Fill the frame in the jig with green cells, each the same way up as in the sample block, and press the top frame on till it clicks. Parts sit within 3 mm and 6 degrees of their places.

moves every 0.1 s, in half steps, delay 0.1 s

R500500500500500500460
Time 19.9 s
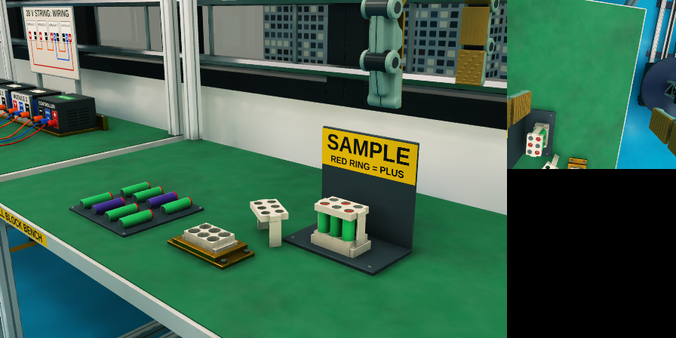C517 R548524404500600500429500430176e476365347

R492504510500498502460
R479512525499492504460
R464522542498488509500
R454528555499484513460
R446534563499480515460
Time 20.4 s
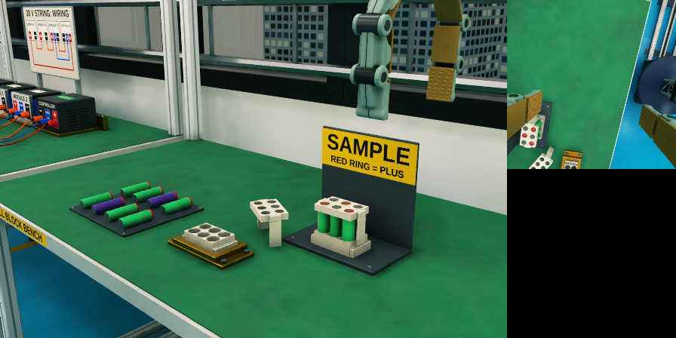C517 R541528412495600498435495424137e477368353

R437538571499478516460
R432540576498476519460
R433540578499474523460
R431540578501472522460
R431542578501470524460
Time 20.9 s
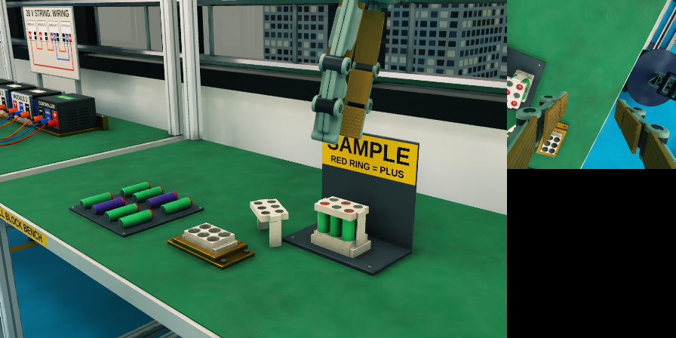C517 R523538432479597492457483411065e481378373

R430540576501470524471
R433542578501470524500
R430542576502470526500
R432544576502470526500
R432544576502472526500
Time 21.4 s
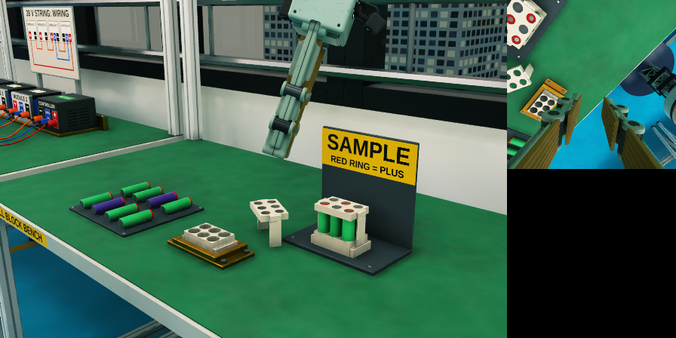C517 R504549453463591481490475404036e484396396

R430540576503472526500
R430542576503470526500
R430544576503470524500
R430544576503472524500
R430544574505472523500
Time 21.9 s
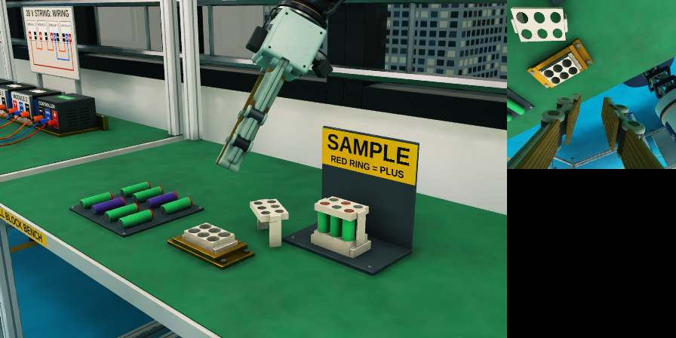C517 R485560474452582468523476406036e481419419

R428544575505472523500
R428544573505472523500
R428546573507472521500
R427546571506474519500
R427544569508476517500
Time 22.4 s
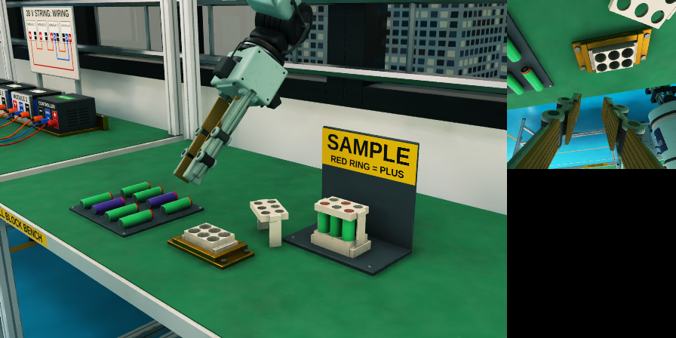C517 R465572494449573455553486416036e472446440

R428546566508478517500
R431542562509482514500
R438540556508484510500
R446530546508488509500
R457526538508492509500
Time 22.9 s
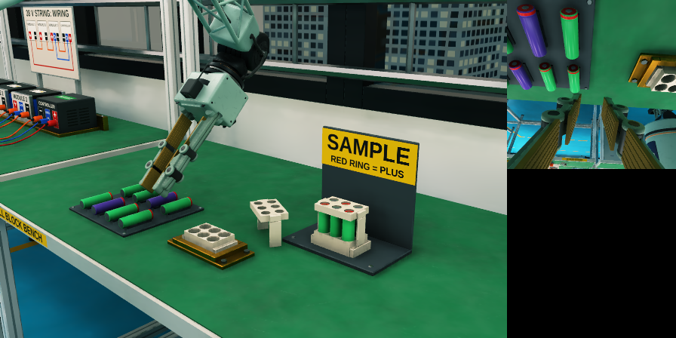C517 R447582510451571449569496428036e460469452

R474518524506496507500
R490508510
R498502502502502502500
hold
hold
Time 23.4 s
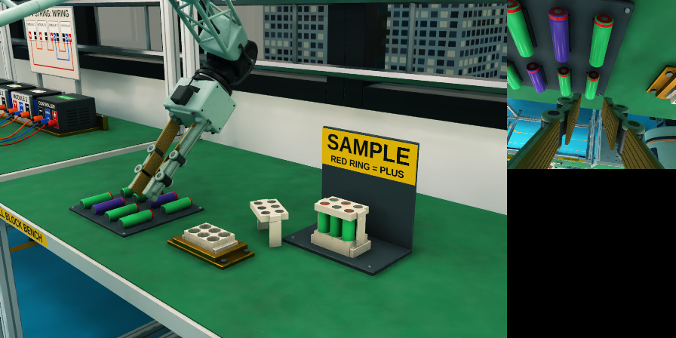C517 R444585513450570450571500429036e459473453

R500508500
R498518502
R497526505
R498530502
R500530500
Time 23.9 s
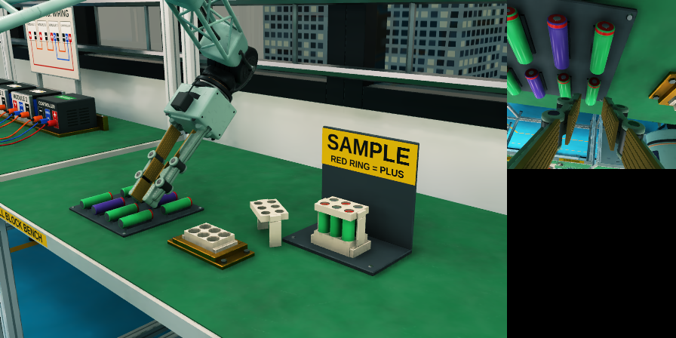C517 R443590514450570450570500429036e459477454

R500530500502500500495
R500524500
R500516500
hold
R500502500
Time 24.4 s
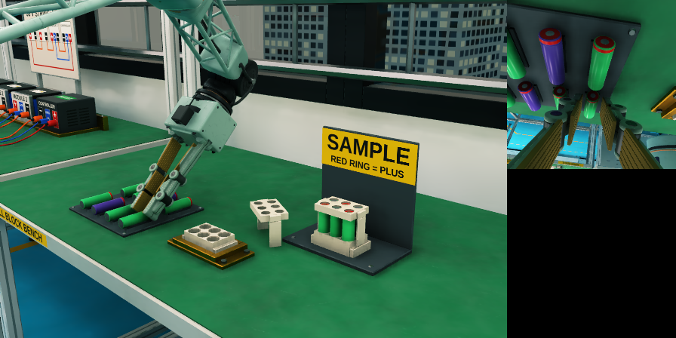C517 R444595514450571450570500429031e459480455

R500500500500502500484
hold
R500500500500500500500
hold
hold
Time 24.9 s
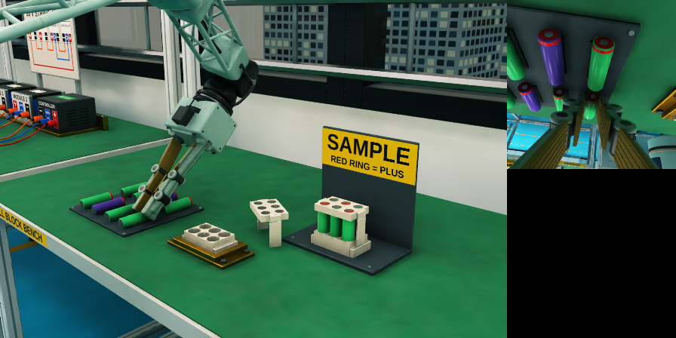C517 R443595514449571451570500429020e459480455

R500498500500500500494
hold
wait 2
R500492500
R502484500500500498500
R506478499502502489500
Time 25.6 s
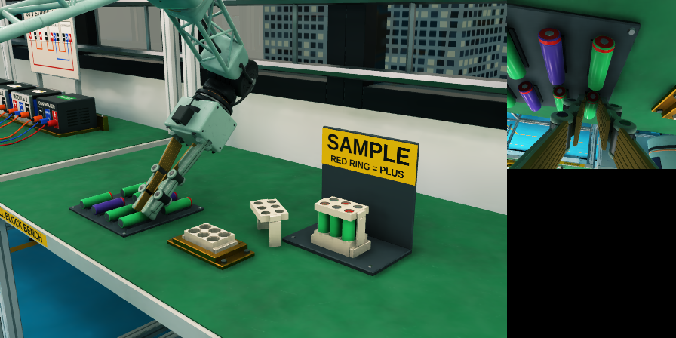C517 R444594514449571451570500429019e459478455

R508478498504504481500
R513476495508508470500
R515476493509508463500
R515474485510508461500
R517476482510510461500
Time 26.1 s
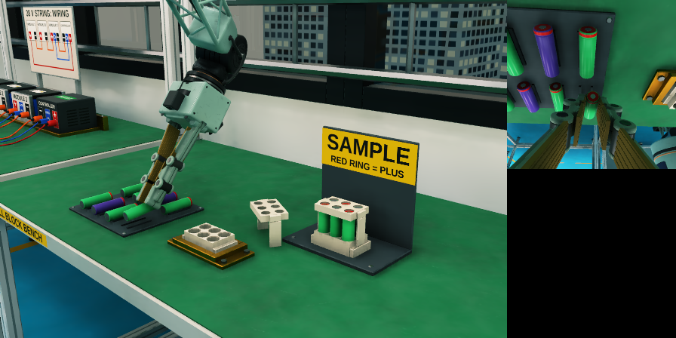C517 R446588512463583458563489423019e453454449

R519472475510510461500
R518472472511510463500
R518474468511510463500
R519476465510510461500
R516478462508510461500
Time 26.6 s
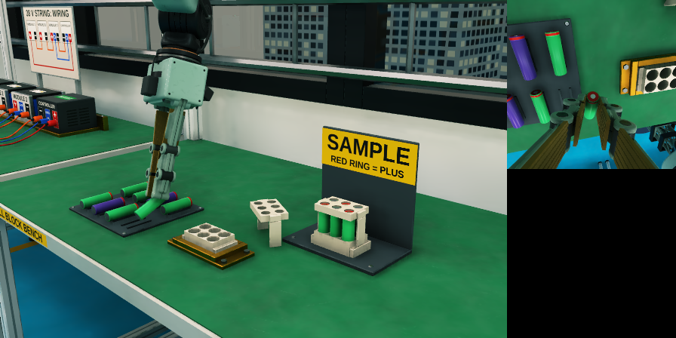C517 R452582504489595470548479415019e442426438

R514480460509512463500
R512484461509512463500
R514484458509512463500
R518484461509512463500
R525482464511510463500
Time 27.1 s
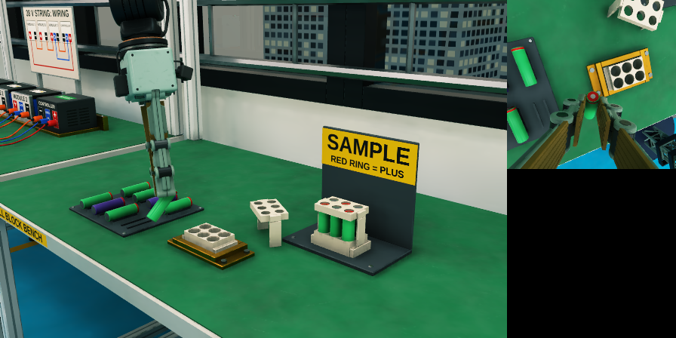C517 R456577493517596479530475408019e431410428

R533482473512508463500
R538482478512508463500
R541486483513508465500
R542492485513508465500
R540496487513508466500
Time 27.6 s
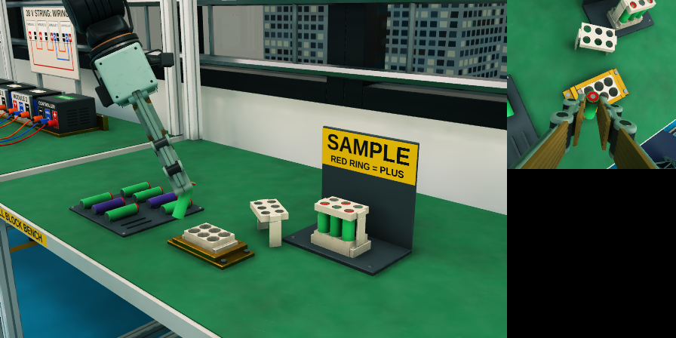C517 R465573486545589489514481403019e423404424

R534502489514508468500
R527508490516510470500
R521514491518510472500
R514518487517508476500
R505522485516506480500
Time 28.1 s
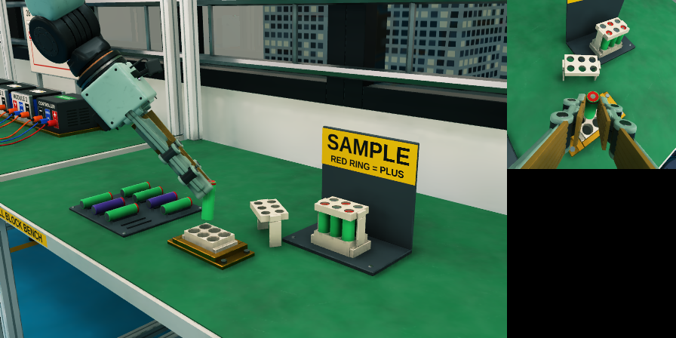C517 R473575483566575497502494400019e417409428

R500518490510504488500
R499506496
hold
hold
R502506500
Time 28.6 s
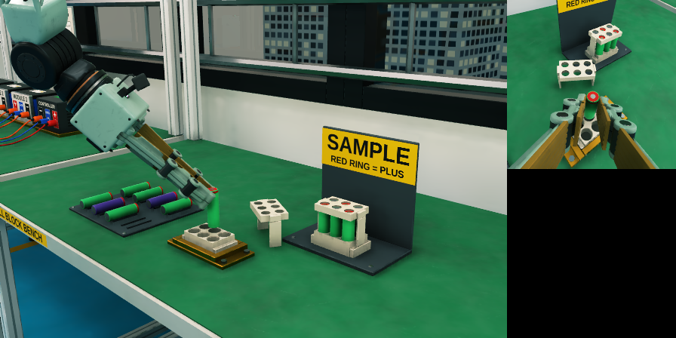C517 R473577481571571500500500400019e415412430

R502512500
R502516500
R500518500
R500522500
R500524500
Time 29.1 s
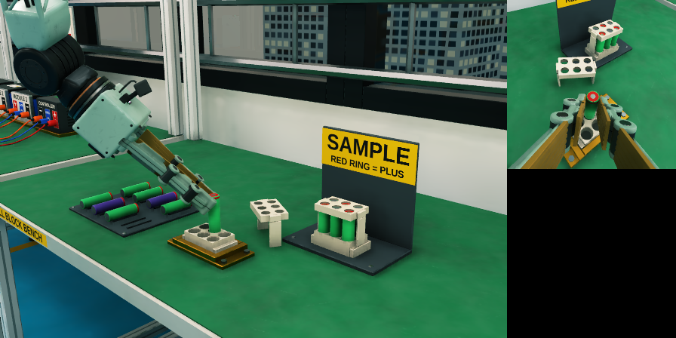C517 R474581481571571500500500400019e415415433

R500518500
R500512500
hold
hold
hold
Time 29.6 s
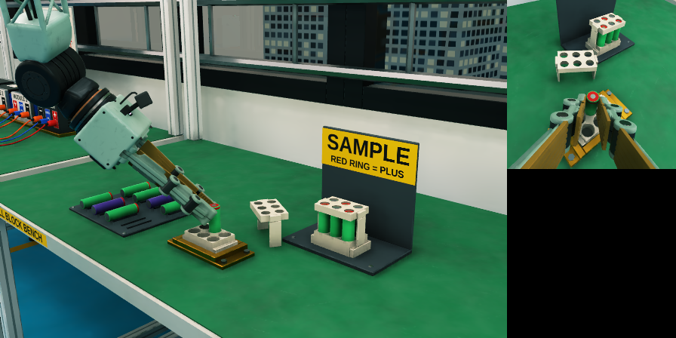C517 R474585481571570500500500400019e415417434

R500500500
R500500500500500500510
R500500500500500500506
hold
hold
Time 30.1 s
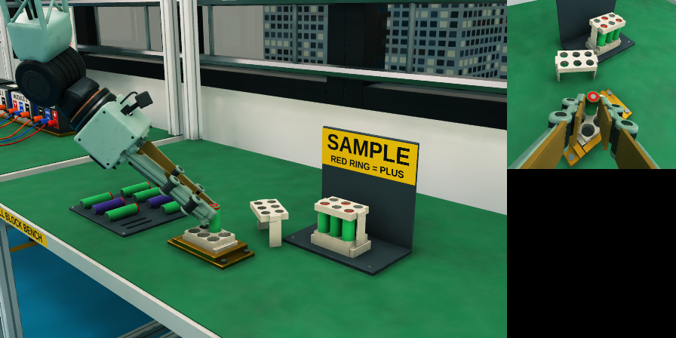C517 R474585481571571500500500400026e415417434

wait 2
R492492500
R482486502
R462484512500494500500
R446488526500486500510
R437492548500476500500
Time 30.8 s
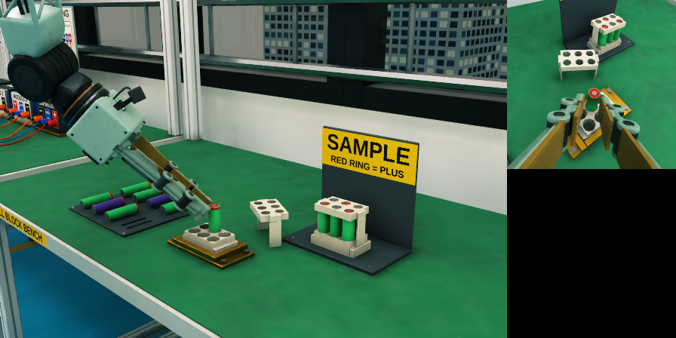C517 R468583483571571502503500400026e409415432

R437498571500470500500
R441506586500468500500
R442508594502464502500
R443508598502462502500
R443510596502460502500
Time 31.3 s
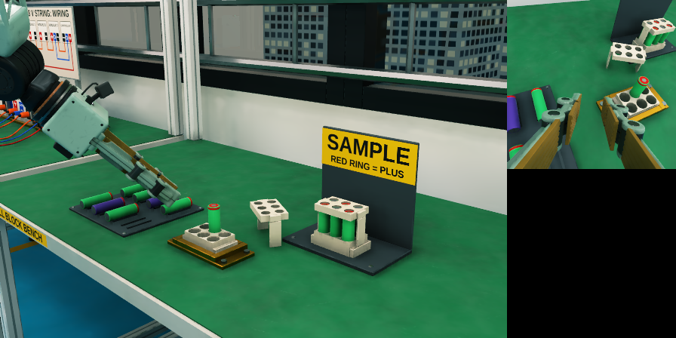C517 R451583504568571521531499405036e400418434

R443510596502460502500
R447510595503460503500
R449510589503462503500
R454512581504466501500
R461512566504472501500
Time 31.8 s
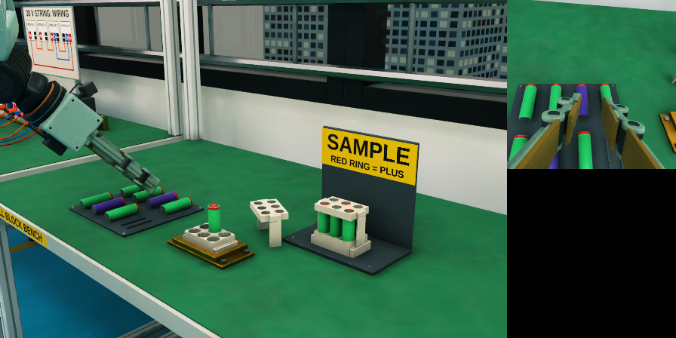C517 R436586529557571542560498420036e397424437

R472512551502478502500
R487508527502486502500
R496504509
hold
hold
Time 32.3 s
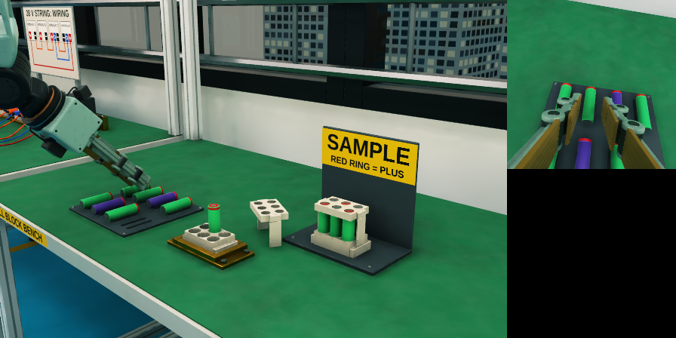C517 R431588538551571549570499429036e397426438

R501512504
R501522506
R501530504
R500526502500500502495
R498518500
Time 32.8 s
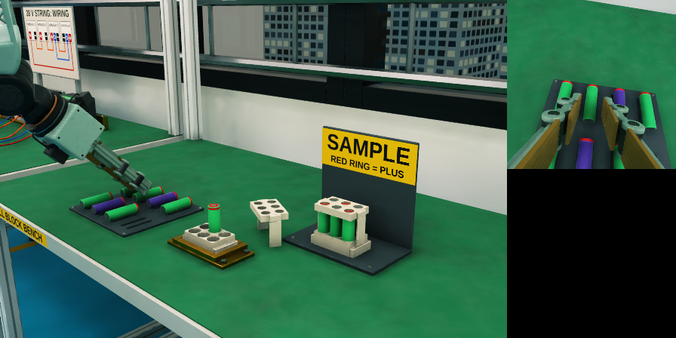C517 R431593539551571549570500429036e397430441

R500512500500500500500
hold
R500502500
hold
R500500500500500500484
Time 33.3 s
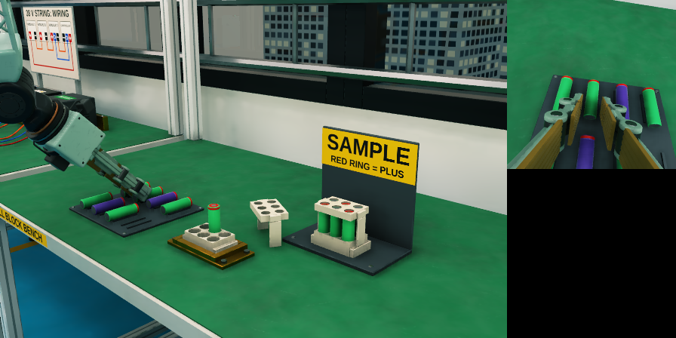C517 R431595539550571549570500429031e397431441

hold
hold
hold
hold
hold
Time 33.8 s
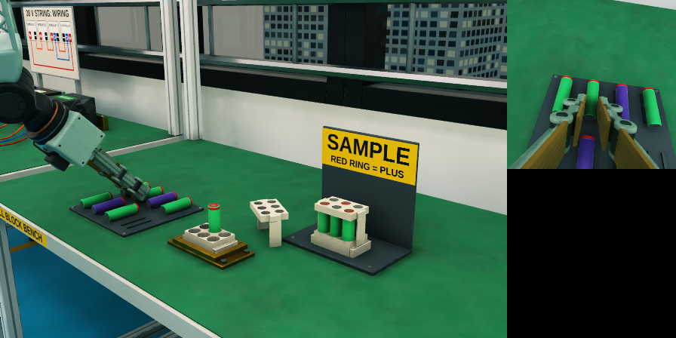C517 R431595539551571549570500429019e397431441

R500500500500500500494
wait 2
R500492500
R500482498
R504472489503508505500
R510468478506516509500
R513468466507524513500
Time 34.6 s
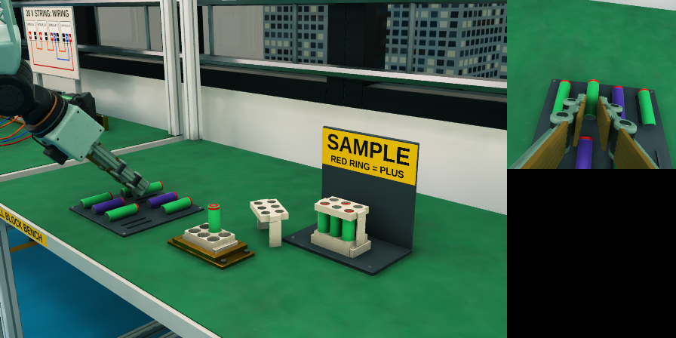C517 R432590536551571549566504425019e397426439

R514468458505528515500
R517472453506530517500
R520476449506532519500
R521482446505534522500
R521486446503532522500
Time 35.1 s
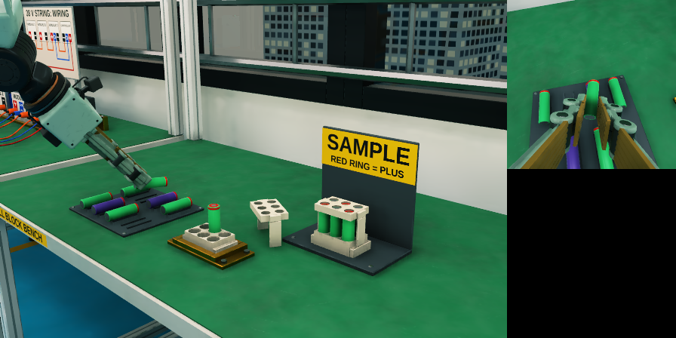C517 R437582523550577540541520411019e402415432

R519490447503532522500
R519490447503532524500
R520490449503530524500
R520490451503528526500
R519492453503530526500
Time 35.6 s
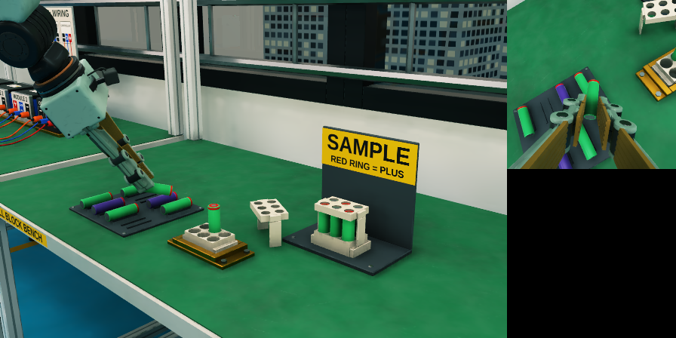C517 R442579509542585531509530405019e410405424

R521490455503530526500
R519490457504528528500
R522490459506526527500
R522492459506526527500
R520490461506526527500
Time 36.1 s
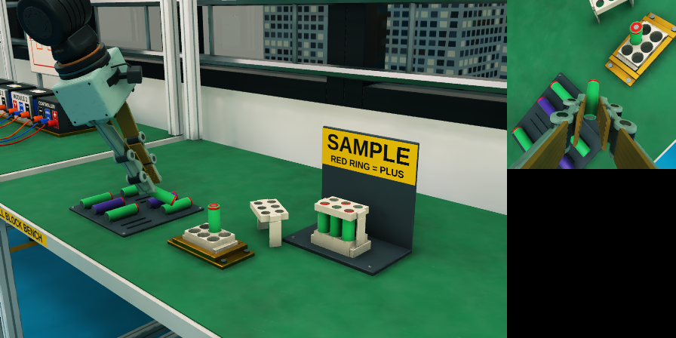C517 R447576498527592528476534409019e422396417

R520490461508526527500
R521492463510526529500
R521494463510526529500
R521494463510524527500
R519494465511524524500
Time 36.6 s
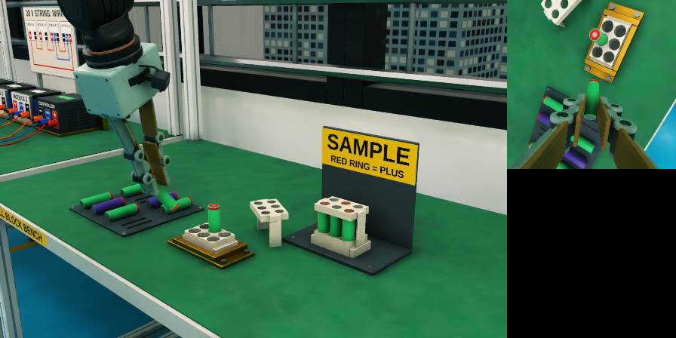C517 R453573488511594532447533422019e435389408

R520498467512526526500
R521504463513526524500
R525498472515526523500
R522504471515526523500
R522504471513526524500
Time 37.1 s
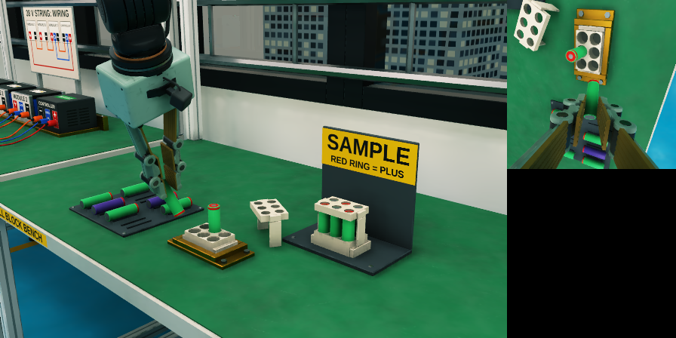C517 R459573480499590543422527443019e448386402

R526504476515526521500
R528506478515528521500
R527508482516528519500
R527510484516528519500
R528510486516528519500
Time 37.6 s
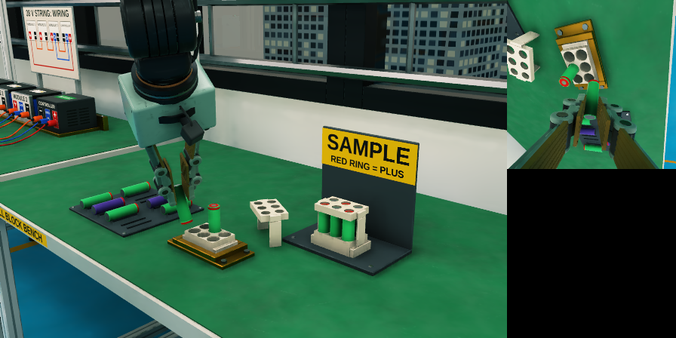C517 R466574475496582557406517469019e460390402

R528510486516528519500
R526510488516528517500
R525510491515528515500
R519510494513524514500
R515508495509518512500
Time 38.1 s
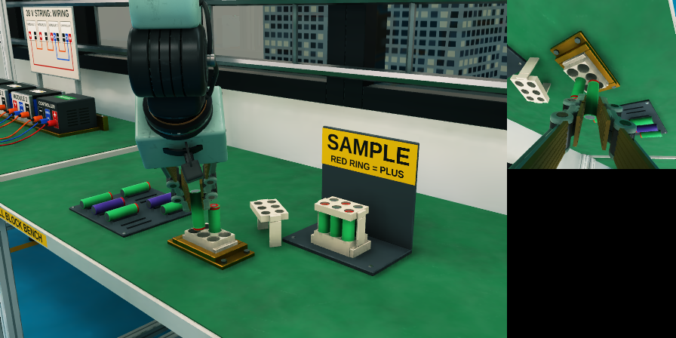C517 R473577472500572569400503496019e470398406

R509504496506510507500
hold
hold
R500506500
R500510500
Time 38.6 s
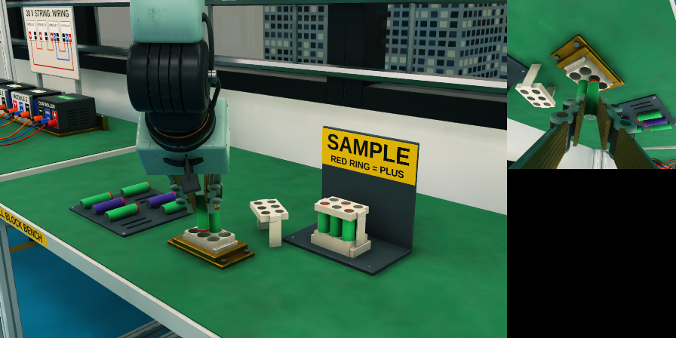C517 R474578471500571571400500501019e472400408

R500514502
R500518500
R500522500
R500522500
R500518500
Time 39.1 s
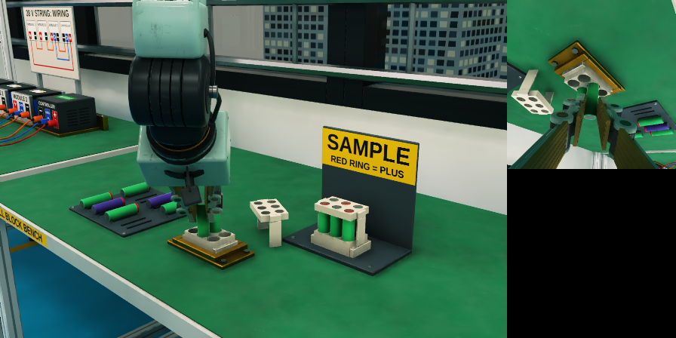C517 R475583471501570571400500501019e474405412

R500514500
hold
R500502500498500500500
hold
hold
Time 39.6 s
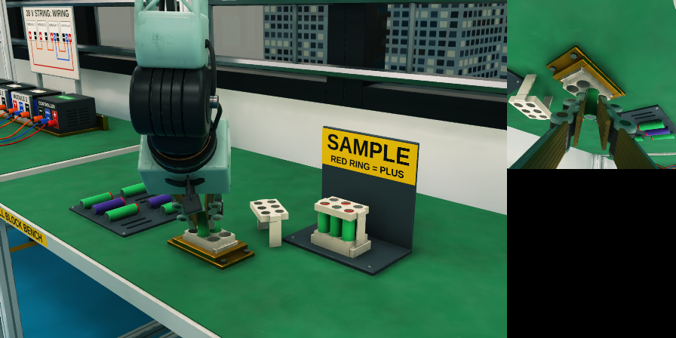C517 R475585471500571570400500501019e475407413

R500500500500500500510
R500500500500500500506
hold
hold
hold
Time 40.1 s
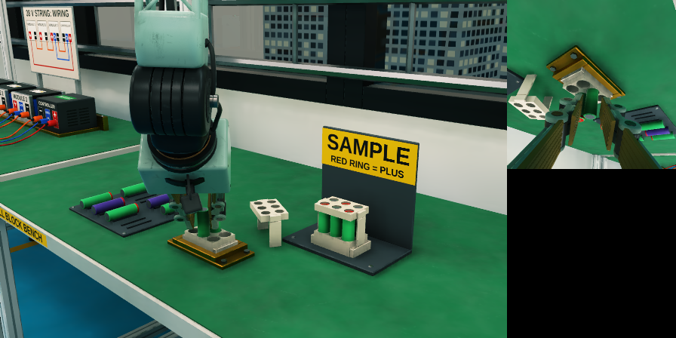C517 R475585471500571570400500501026e475407413

hold
hold
hold
R498492492
R499484484
R498472482499508496500
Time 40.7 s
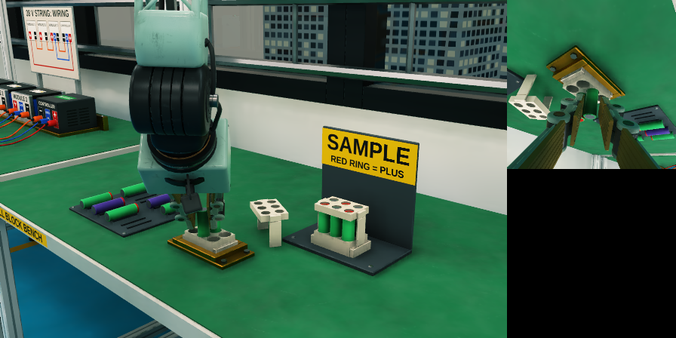C517 R474584470500571570400500501026e474405411

R495468487497516495510
R488464501496524491500
R490462519496528491500
R482470541498530492500
R477478556499532494500
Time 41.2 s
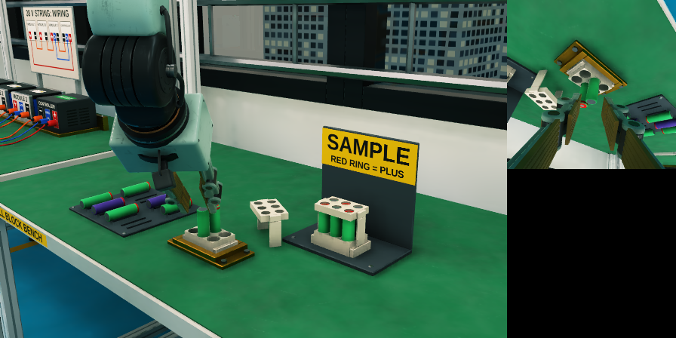C517 R472574471516572568402505518036e454395410

R468496572499532496500
R462508582502530498500
R458520593504530499500
R455528597504530499500
R453534596504530501500
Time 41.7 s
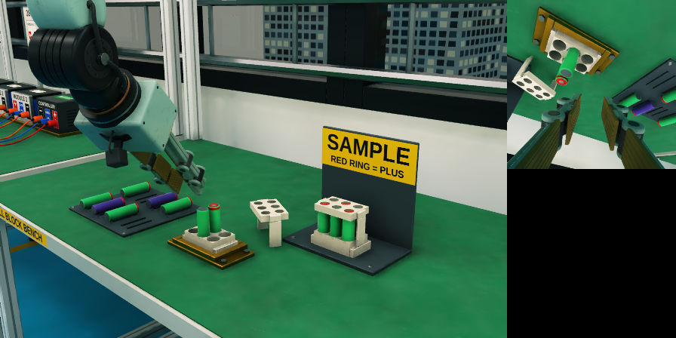C517 R464576492535571561411505545036e429401421

R454538592505530503500
R457538585505528503500
R459536576505524503500
R466530562505520503500
R473522547505518503500
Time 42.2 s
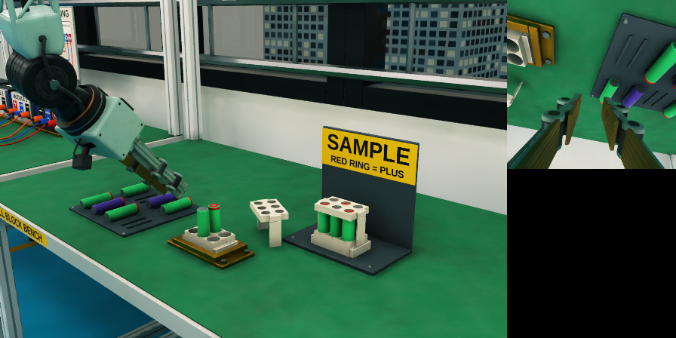C517 R452586515548571552425502566036e412415433

R485512526502510502500
hold
hold
hold
R498512502
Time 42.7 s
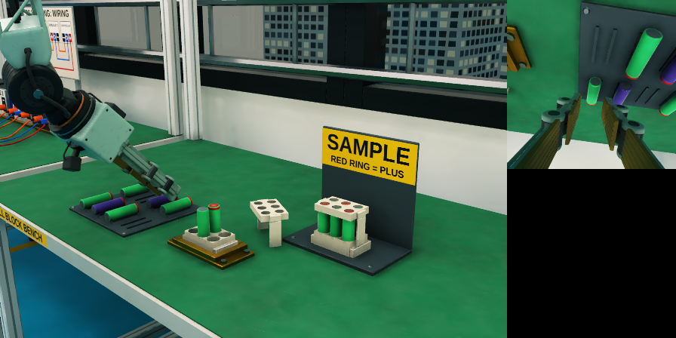C517 R450588519550571549430500571036e410418435

R498524502
R500532502
R500528500500500500495
R500520500
R500512500
